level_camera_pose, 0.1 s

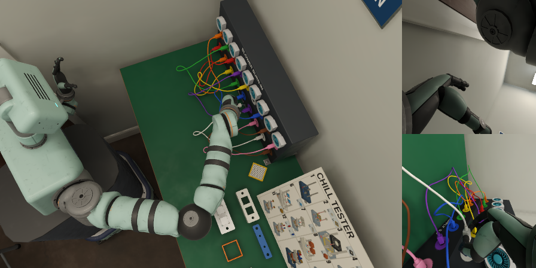R 132 937 414, 60 77 23, -35 0 94, 3, tips 15 28 91, 16 49 92, 5 37 53. L -475 893 518, 72 -69 -10, 43 54 -72, 81, tips 13 10 103, 18 -89 104, 3 -90 105. Base. Camera 1875, 0 95 31, 100 0 0
R533734354560577523465500594003t500500500i500500500m500500500 L381723379572431490543554428081t500500500i500500500m500500500 B500500500

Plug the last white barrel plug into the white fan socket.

R537735356560577524463500593000t503522485i504480485m500500501 L381723379571431490543554428081
